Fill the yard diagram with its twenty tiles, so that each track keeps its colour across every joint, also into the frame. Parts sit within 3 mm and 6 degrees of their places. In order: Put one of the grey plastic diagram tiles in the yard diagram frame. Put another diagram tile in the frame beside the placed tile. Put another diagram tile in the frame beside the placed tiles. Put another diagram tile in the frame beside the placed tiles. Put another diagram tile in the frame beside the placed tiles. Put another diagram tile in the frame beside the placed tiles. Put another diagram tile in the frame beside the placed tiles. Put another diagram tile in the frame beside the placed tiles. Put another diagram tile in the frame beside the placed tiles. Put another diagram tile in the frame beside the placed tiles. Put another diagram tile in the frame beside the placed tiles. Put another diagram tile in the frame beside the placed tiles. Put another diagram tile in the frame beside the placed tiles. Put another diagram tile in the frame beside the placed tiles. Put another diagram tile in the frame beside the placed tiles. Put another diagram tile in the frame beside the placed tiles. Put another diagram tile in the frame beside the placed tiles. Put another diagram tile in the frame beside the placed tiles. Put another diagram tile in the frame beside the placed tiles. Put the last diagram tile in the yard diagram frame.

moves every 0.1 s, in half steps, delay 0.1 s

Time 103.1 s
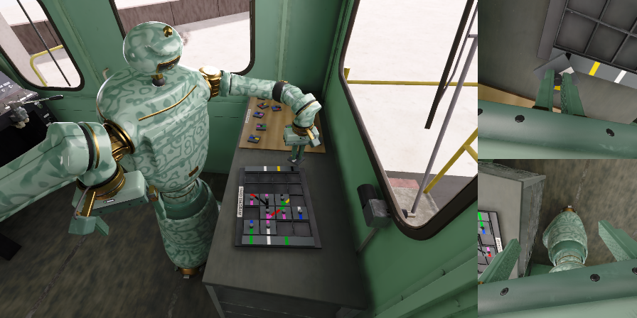C544 R438605309500600500404500471110e372577295 L547648401500600501400500497011e540613469

L485500386498448501500e488486394
L484502385498448501500e479486391
L486508393497448499500e471492399
L488518403497450499500
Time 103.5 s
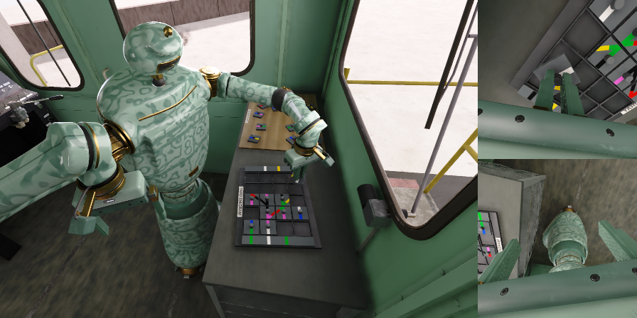C544 R438605309500600500404500471110e372577295 L544648373500600502410501456011e538609445

L492526432496458500500
L496530467496470502500
L499524492498484501500
L499512498498494501500
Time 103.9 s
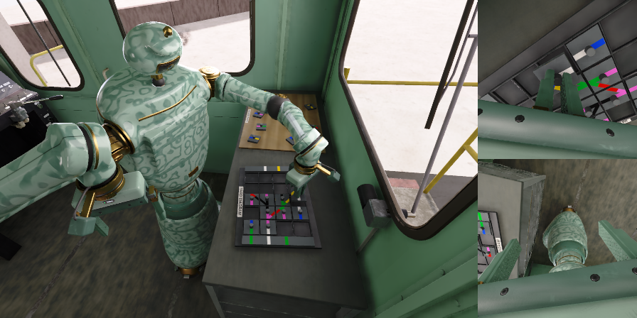C544 R438605309500600500404500471110e372577295 L543653361500600501424501435011e532609431

hold
hold
L501500502
L501506502500498500500
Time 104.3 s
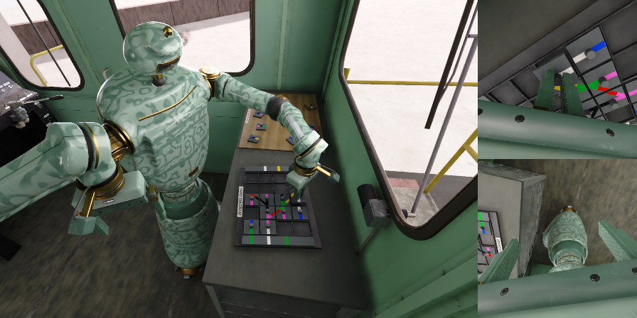C544 R438605309500600500404500471110e372577295 L542654361500600500426500433011e532610431

L500514500
L500518500500498500500
L500516500
L501514502
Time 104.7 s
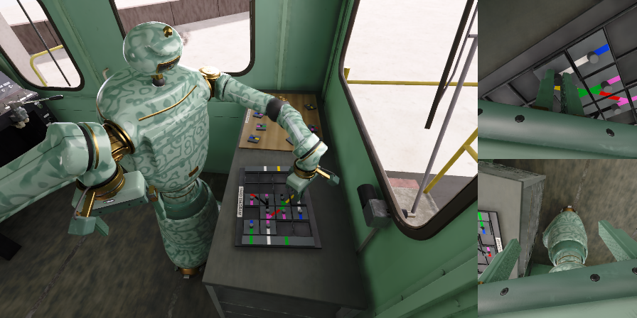C544 R438605309500600500404500471110e372577295 L543657361500600500427500432011e531612431

L498510501
hold
hold
hold
L501500502500500500519
